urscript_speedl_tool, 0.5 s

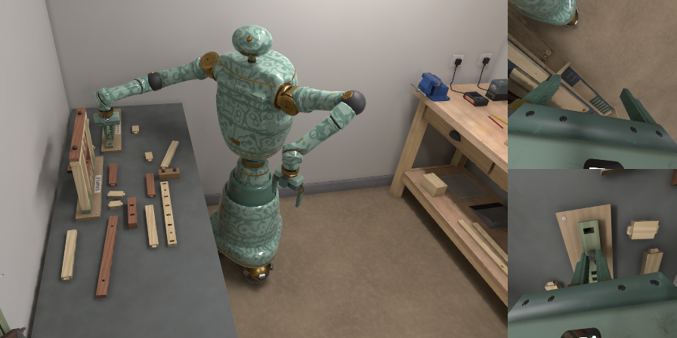R -620 1132 1716, -1 100 0, -94 -1 -33, 13. L 206 1092 1290, 0 100 0, 76 0 -65, 110. Base. Camera 2021, 4 60 80, 100 -7 0

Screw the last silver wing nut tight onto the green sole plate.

speedl(in_tool([0.000, 0.000, -0.002, 0.01, -0.01, -0.01]), a=5) # right
rq_move(157) # right
speedl(in_tool([0.000, 0.000, 0.000, 0.00, 0.00, 0.00]), a=5) # left
rq_move(0) # left
set_base([0.000, 0.000, 0.000])
